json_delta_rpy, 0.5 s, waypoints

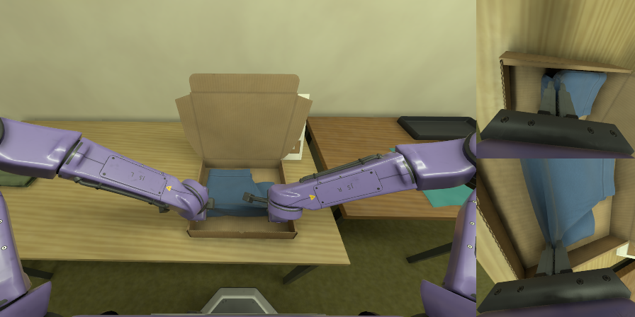R 408 -114 75, 37 -1 -93, 93 -2 37, 7. L 413 118 75, 37 -1 -93, 93 -2 37, 9. Base. Head 0 48. Camera 129 0 642, 67 0 -74, 0 -100 0

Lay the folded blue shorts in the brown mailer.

{"right": {"position": {"x": -27.7, "y": 0.2, "z": -31.0}, "rotation": {"roll": 0.0, "pitch": 3.6, "yaw": 0.0}, "grip": 0.05}, "left": {"position": {"x": -27.7, "y": 0.3, "z": -31.1}, "rotation": {"roll": 0.2, "pitch": 3.5, "yaw": 0.0}, "grip": 0.06}, "base": {"forward": 0.1, "left": 0.0, "turn_left": 0.0}}
